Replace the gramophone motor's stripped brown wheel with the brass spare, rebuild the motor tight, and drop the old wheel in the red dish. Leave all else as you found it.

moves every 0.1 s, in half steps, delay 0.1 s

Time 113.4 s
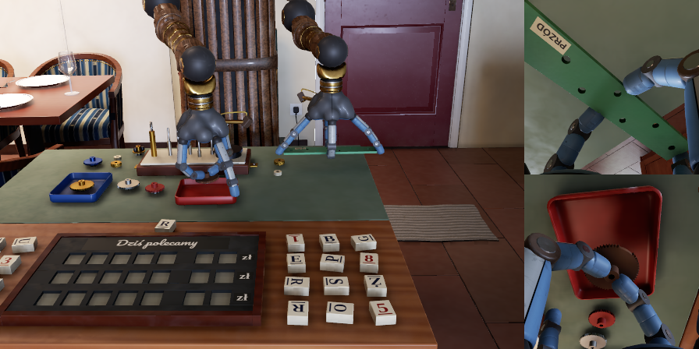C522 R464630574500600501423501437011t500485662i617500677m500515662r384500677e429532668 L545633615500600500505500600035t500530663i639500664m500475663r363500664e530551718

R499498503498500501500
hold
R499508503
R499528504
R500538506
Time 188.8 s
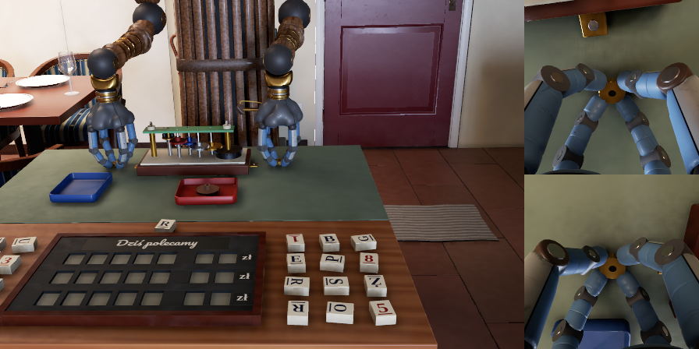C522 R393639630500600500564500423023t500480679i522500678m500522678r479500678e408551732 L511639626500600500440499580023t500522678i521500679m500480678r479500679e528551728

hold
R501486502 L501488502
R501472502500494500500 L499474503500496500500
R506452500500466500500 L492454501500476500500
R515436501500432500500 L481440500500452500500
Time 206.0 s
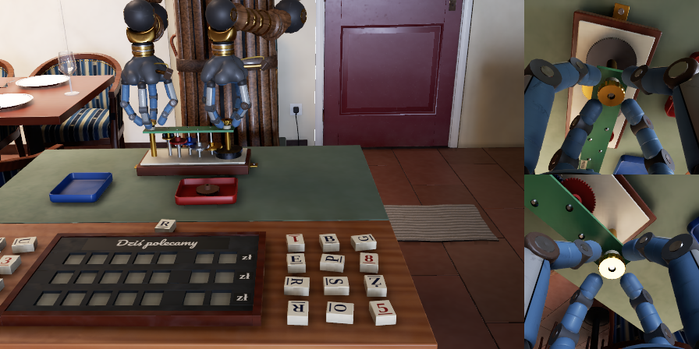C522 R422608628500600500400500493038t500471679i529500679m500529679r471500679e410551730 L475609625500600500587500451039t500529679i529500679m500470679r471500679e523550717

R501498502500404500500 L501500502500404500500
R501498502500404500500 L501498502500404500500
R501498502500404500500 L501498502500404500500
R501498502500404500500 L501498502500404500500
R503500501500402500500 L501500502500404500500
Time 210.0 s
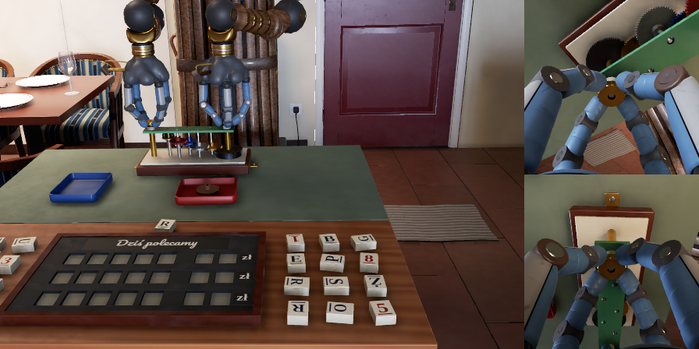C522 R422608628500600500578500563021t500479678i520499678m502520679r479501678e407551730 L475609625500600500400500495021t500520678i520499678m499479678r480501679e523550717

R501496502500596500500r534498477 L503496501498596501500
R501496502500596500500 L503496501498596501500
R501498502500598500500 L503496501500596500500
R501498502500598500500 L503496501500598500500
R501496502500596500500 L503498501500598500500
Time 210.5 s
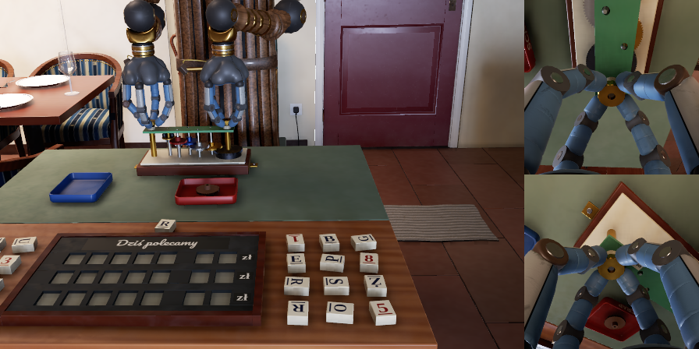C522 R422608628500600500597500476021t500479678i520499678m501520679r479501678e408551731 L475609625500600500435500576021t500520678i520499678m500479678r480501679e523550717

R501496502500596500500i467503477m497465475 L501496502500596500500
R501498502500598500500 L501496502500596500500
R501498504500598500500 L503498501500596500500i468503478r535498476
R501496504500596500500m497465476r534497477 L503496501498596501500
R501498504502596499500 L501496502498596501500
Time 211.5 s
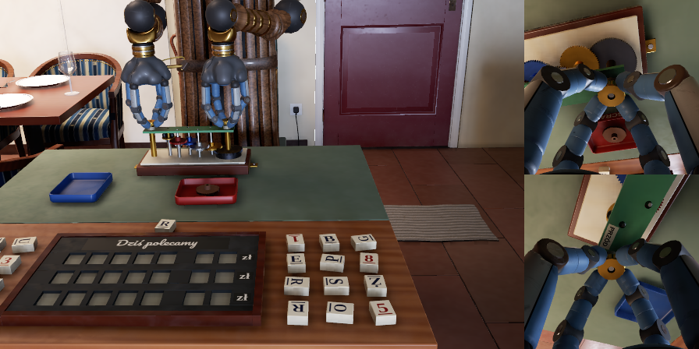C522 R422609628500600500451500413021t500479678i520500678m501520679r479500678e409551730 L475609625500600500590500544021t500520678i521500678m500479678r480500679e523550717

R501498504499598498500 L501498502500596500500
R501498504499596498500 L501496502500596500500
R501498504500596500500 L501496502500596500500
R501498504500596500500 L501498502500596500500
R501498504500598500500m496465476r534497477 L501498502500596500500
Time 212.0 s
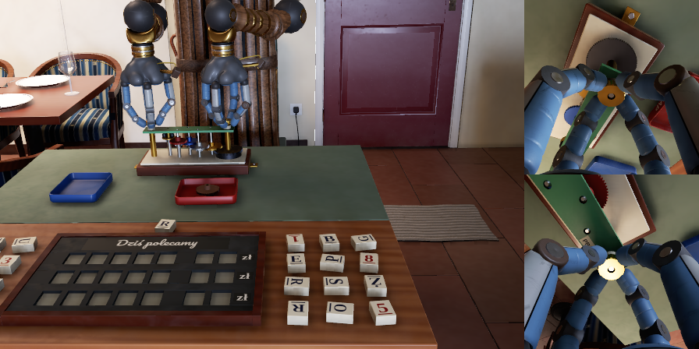C522 R421609628500600500401500486021t500479678i520500678m501520679r479500678e410551731 L475609625500600500590500456021t500520678i521500678m500479678r480500679e523550717

R501498504500598500500 L501496502500596500500
R501498504500596500500 L501498502500598500500
R501498504500596500500 L501498502500598500500
R501498504500598500500 L503496501500596500500
R501498504500578500500 L503498501500576500500
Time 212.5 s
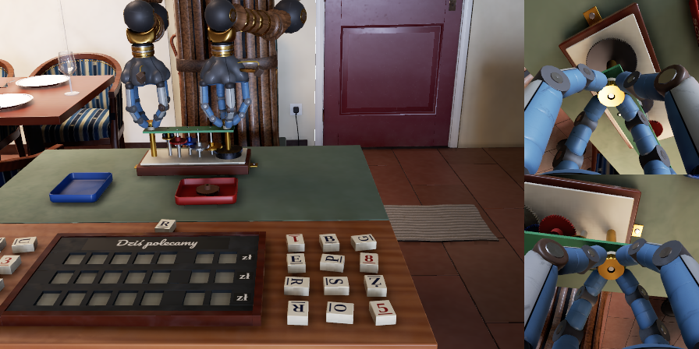C522 R421609628500600500429500570021t500479678i520500678m500520679r479500678e411551731 L475609625501600500519500402021t500520678i521500678m500479678r480500679e523550717

R503498503500540500500 L503498501500540500500
hold
hold
Rt500519489i473503483m497471482r528498483 Lt500481489i473502483m500528483r529499482
R501498502500496500500t500507496i489501494m499488494r511499494 L501496502500498500500t500492496i489501494m500511494r512500494
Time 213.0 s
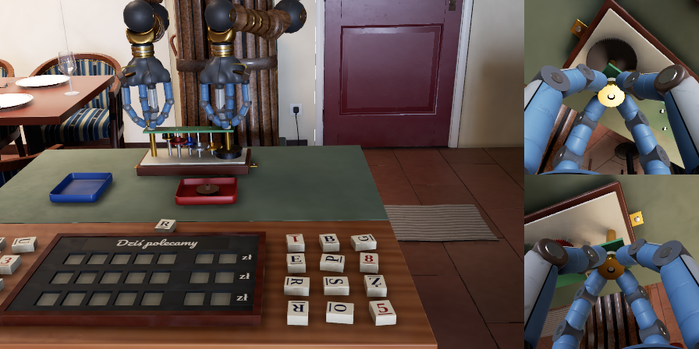C522 R421609628500600500459500591021t500479678i520500678m500520679r479500678e411551731 L475609625500600500484500401021t500520678i520500678m500479678r480500679e523550717

R501498502500498500500t500499500i501500500m500501500r499500500 Lt500501500i501500500m500499500r499500500
R501498504498494501500t500499500 L503498501498494501500t500501500i501500500
R503498501498460501500t500499500i501500500m500502500r499500500 L503498503498460501500t500502500i501500500m500499500r499500500
R503498501500422500500t500498499i501500499m500502499r499500499 L501498504500424500500t500502499i502500499m500499499r499500499
R501498502500404500500t500496499i504500499m500506499r495500499 L501500502502406499500t500505499i505500499m500496499r495501499
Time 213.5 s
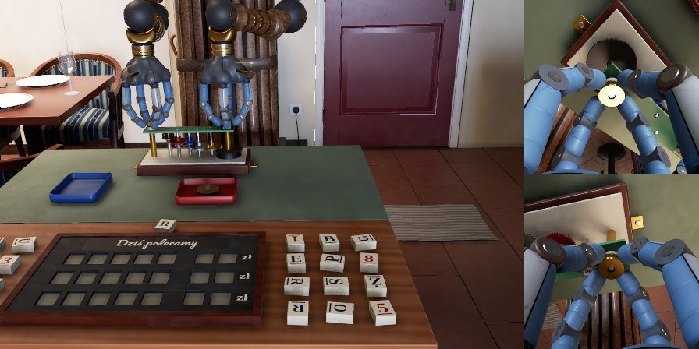C522 R422608628500600500441500580027t500476679i523500679m500523679r477499679e411551731 L475609625500600499505499400027t500523679i523500679m500477679r477499680e523550718

R501498502500402500500t500494499i506499499m500507499r494501499 L501500502500404500500t500506500i507500500m500494500r493501499
R501498502500404500500t500495500i506499500m500506500r494501500 L501498502500404500500t500505500m499493500
R501498502500404500500t500498501i504500501m500503501r497500501 L501498502500404500500i503500501m500497500r497500500
R501498502500402500500i501500501m500500501 L501498502500404500500t500500501m500499500
R501500502500402500500 L501500502500404500500t500499500r501500500
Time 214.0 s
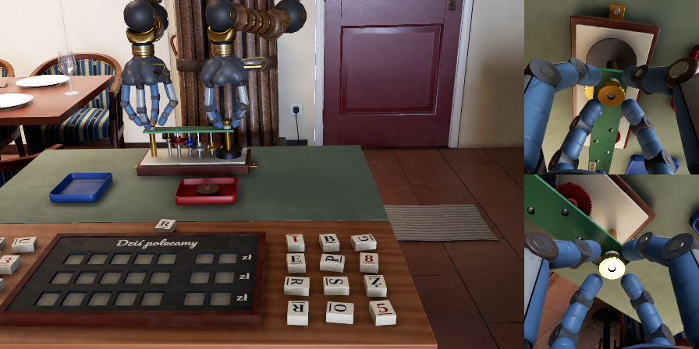C522 R422608628500600500400500501040t500470679i530500678m500530679r471500679e410551731 L475609625500600500582500443039t500529678i529500678m500470678r470500679e523550717

R501500502500404500500m500499500r501500500 L501500502500402500500i499500500
R501498502500404500500 L501498502500402500500
R501498502500402500500 L501498502500404500500m500501500
R501498502500402500500 L501498502500404500500
R501498502500404500500 L501498502500404500500
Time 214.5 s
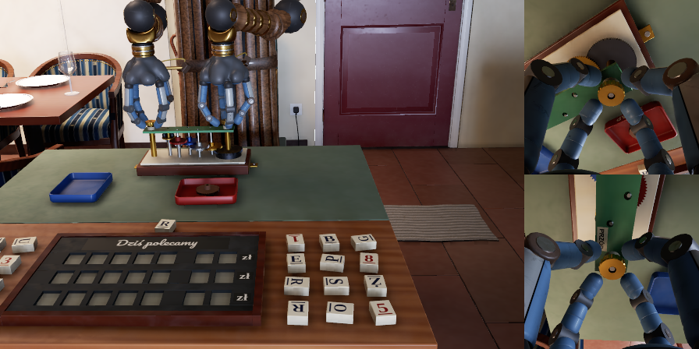C522 R421609628500600500439500421038t500471679i529500679m500529679r471500679e409551731 L475609625500600500595500531038t500528678i529500679m500471678r471500679e523550717

R503498501500404500500 L501498502500404500500
R501498502500404500500 L501500502500404500500
R501498502500402500500 L501500502500404500500
R501500502500402500500 L501498502500404500500
R501500502500404500500 L501498502500404500500
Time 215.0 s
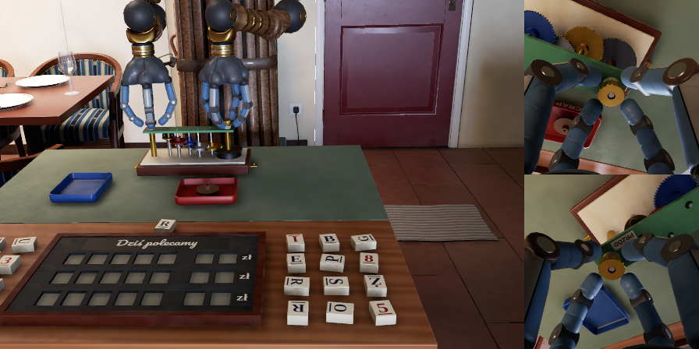C522 R422608628500600500526500404038t500471679i529500679m500529679r471500679e409551730 L475609625500600500534499594037t500528678i529500679m500471678r471500679e523550717

R501498502498404501500 L501498502500404500500
R501498502498402501500 L501498502498404501500
R501498502500404500500 L501498502498404501500
R503498501500404500500 L501500502500404500500
R503498501500402500500 L503500501500404500500
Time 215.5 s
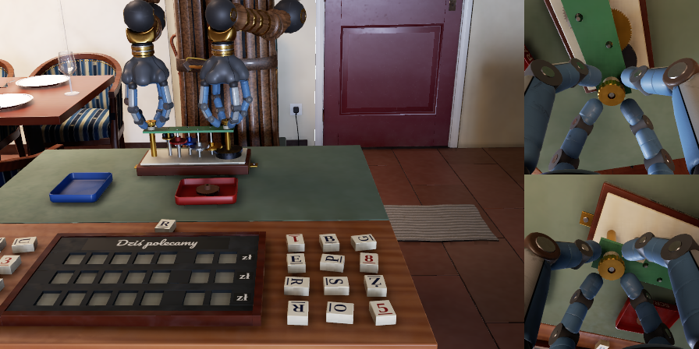C522 R422608628500600500593500462038t500471679i529500679m500529679r471500679e408551730 L475609625500600500446500584037t500528678i529500679m500471678r471500679e523550717

R501500502500402500500 L503498501500404500500
R501498502498404501500 L501498502500404500500
R501498502498404501500 L501498502498404501500
R501498502500404500500 L501500502498404501500
R501498502500404500500 L501500504500404500500
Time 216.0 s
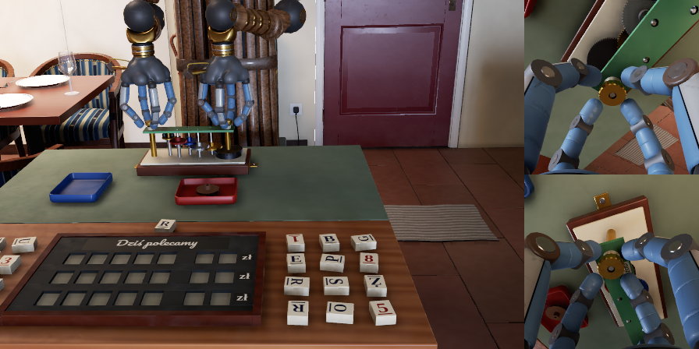C522 R422608628500600500586500551038t500471679i529500679m500529679r471500679e407551730 L475609625500600500400500509037t500528678i529500679m500471678r471500679e523550717

R501498502498402501500 L501498502500404500500
R501500502498402501500 L501498502500404500500
R501500502500416500500 L501498502500416500500
R501498502500452500500 L501500502500452500500
hold
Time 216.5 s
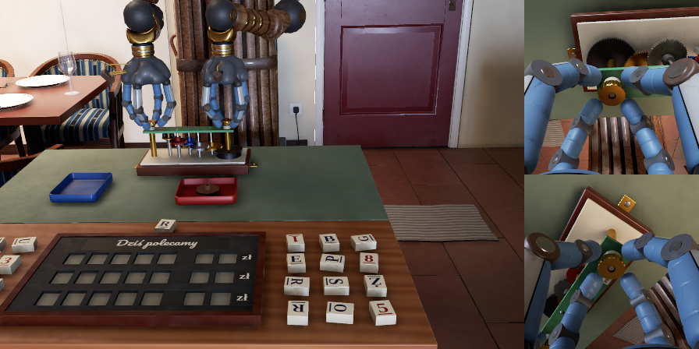C522 R422609628501600500520500598038t500471679i529500679m500529679r471500679e407551730 L475609625500600500426500432037t500528678i529500679m500471678r471500679e523550717

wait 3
R501500502
hold
R501500502
R501500502
hold
hold
R501498502500498500500t500504500i496500500m500495500r504500500 L501498502500498500500t500497500i497500500m500503500r503500500
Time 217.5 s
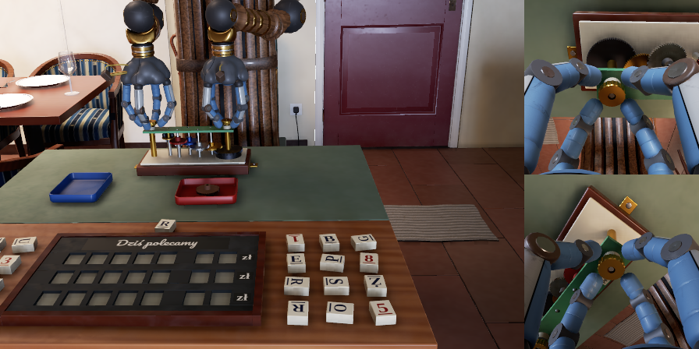C522 R422609628500600500518500598038t500471679i529500679m500529679r471500679e407551730 L475609625500600500428500431037t500528678i529500679m500471678r471500679e523550717

Rt500505500i495500500m500494500r505500500 Lt500496500i496500500m500504500r505500500
Rt500505500i495500500r505500500 Lt500496500i496500500m500504500
R501498502500504500500t500506500i495500500m500494500r505500500 L501498502498504501500t500496500i495500500m500504500r505500500
Rt500505500i495500500m500494500r505500500 L501498502498502501500t500496500i496500500m500504500r505500500
R501498502498506501500t500503500i495500500m500494500r505500500 L501498504500506500500t500496500i495500500m500504500r505500500
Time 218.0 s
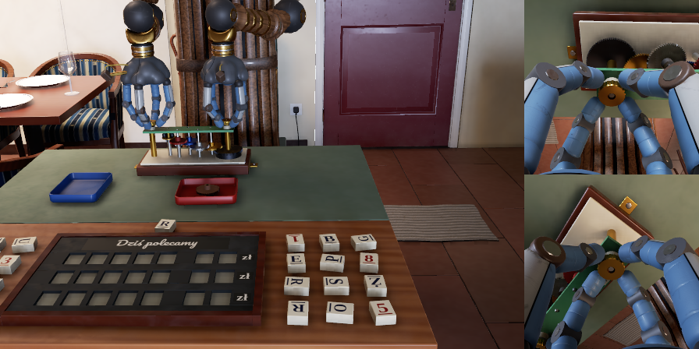C522 R421609628501600500518500598027t500476679i524500679m500523679r476500679e407551730 L475609625500600500427500431029t500524678i525500679m500475679r476500679e523550717

R501500502499538503500t500502499i499500499m500497499r502500499 L501500504500540500500t500498500i495500500m500505500r501500500
R501500502501576502500t500511494i486500492m500484491r514500492 L503500501500576500500t500496498i494500497m500506497r507500497
R501500502500594500500t500520488i474501483m499472481r527499483 L503500501500592500500t500487492i481500488m500519489r520499488
R501500502500598500500t500526483i465501476m499463473r536499475 L501500502500596500500t500478486i470500479m501530480r532499479
R501498502500598500500i467501478m499464475r534499477 L501498502500598500500t500476485i467501477m501532478r535499476
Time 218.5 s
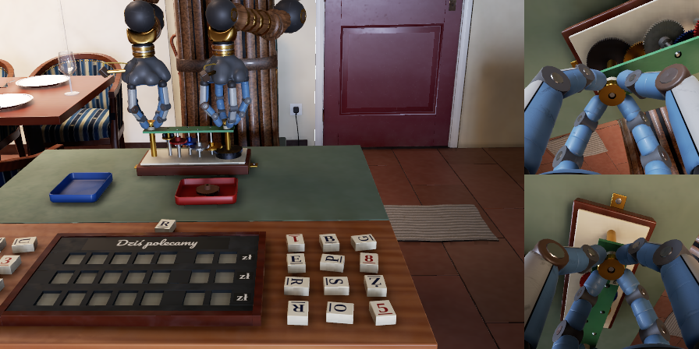C522 R422609628500600500561500579022t500479679i521499678m501520679r479500679e407551730 L475609625500600500404500472023t500522679i521500679m499479678r478501679e523550718

R501498502500598500500 L501498502500596500500i468501478
R501496502500596500500t500524485 L503498501500596500500
R501496502500596500500 L503496501500596500500
R501498502500598500500 L501496502500596500500
R501498502500598500500 L501498502500596500500
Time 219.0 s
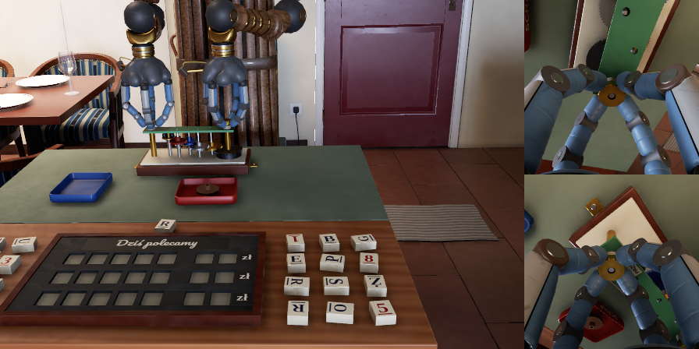C522 R422609628500600500600500499021t500480678i520499678m501520679r479501678e408551730 L475609625500600500419500559021t500520678i520500678m500480678r479501678e523550717

R501496502500596500500 L503498501500598500500
R501498502500596500500 L503496501500598500500
R501498502500598500500 L503496501500596500500
R501496502500598500500 L503498501500596500500
R501498502500596500500i467502478m497464475r533497477 L501498502500596500500
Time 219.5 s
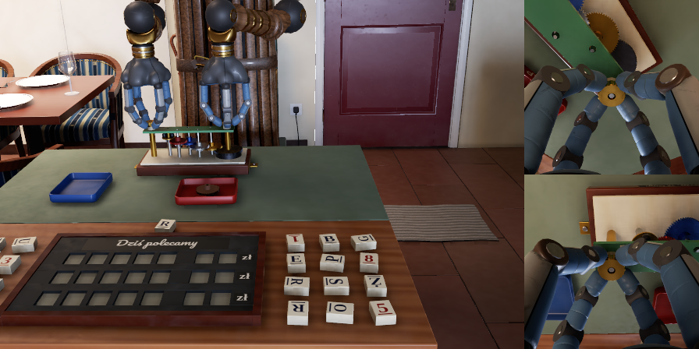C522 R422609628500600500559500420021t500480678i520499678m501520679r480501678e408551730 L475609625500600501498499600021t500520678i520500678m500480678r480500678e523550717

R501498502500596500500 L501496502500596500500
R501498502500598500500 L503498501500596500500
R501498502500598500500 L503498501500596500500
R501498504500598500500 L503496501500596500500i468502478r533499478
R501498504500596500500 L501498502500596500500
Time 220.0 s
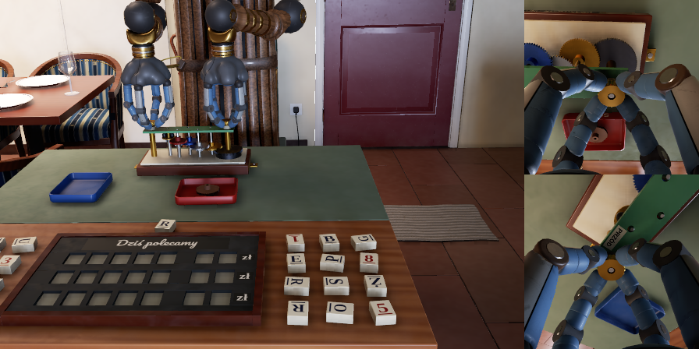C522 R422609628500600500472500404021t500479678i520500678m500520679r479500678e409551730 L475609625500600501578499563021t500520678i520500678m500479678r480500678e523550717

R501498504500596500500 L501498502500596500500
R501498504500598500500 L503496501500596500500
R501498504500598500500 L503498501500598500500
R501498504500596500500 L501498502500598500500
R501498504500596500500 L501496502500596500500
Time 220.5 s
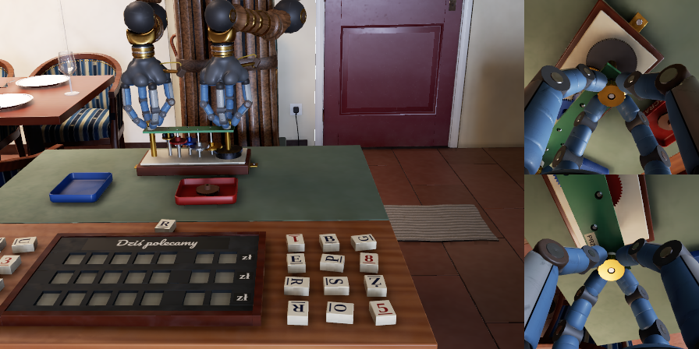C522 R422609628500600500407500464021t500479678i520500678m500520679r479500678e410551730 L475609625501600500597499477021t500520678i520500678m500479678r480500678e523550717

R501498504500598500500 L503498501501596502500
R501498504500598500500i468501479 L503498501501596502500
R501498504500596500500 L501498502498596501500
R501498504500596500500 L501498502498596501500
R501498504498598501500 L501498502500596500500
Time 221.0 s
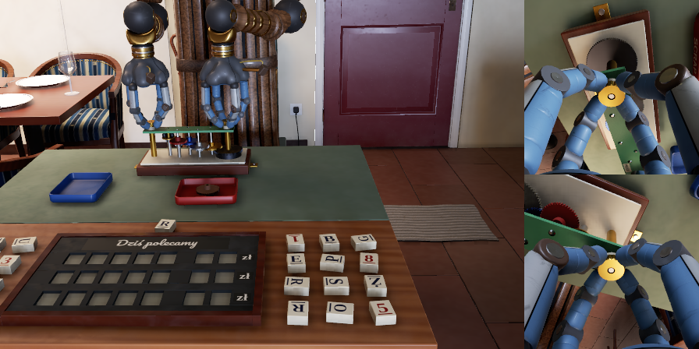C522 R421609628500600500415500553021t500479678i520500678m500520679r479500678e410551730 L475609625500600500541500409021t500520678i520500678m500479678r480500678e523550717

R501498502498586501500 L501498502500584500500
R501498502500548500500 L501498502500548500500
hold
L501498502500502500500t500481488i472502482m500527482r529500481
Lt500484491i477503487m500522487r524500486
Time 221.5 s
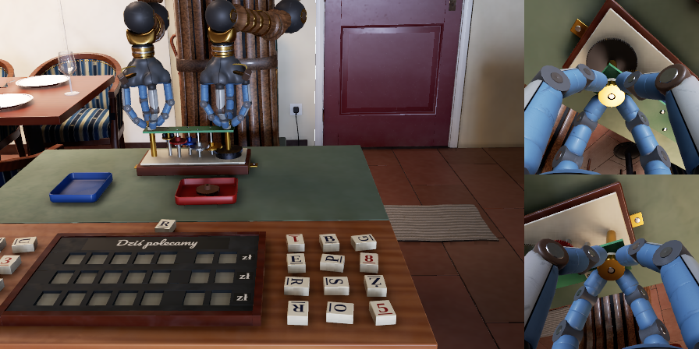C522 R421609628500600500458500591021t500479678i520500678m500520679r479500678e411551731 L475609625500600500484500401021t500520678i520500678m500479678r480500678e523550717

hold
Rt500516491i478501488m499475485r523499487 Lt500489495i485502492m500515492r516500492
Rt500504498i495500497m500494497r506500497 L503498501500498500500t500497499i496500498m500504498r504500498
Rt500499500i501500500m500501500r499500500 Lt500501500i500500499m500499500r499500500
Rt500499500i501500500m500501500r499500500 Li501500500m500499500
R501498502500488500500t500499500i501500500m500501500r499500500 L501498502500490500500t500502499i501500499m500499499r499500499
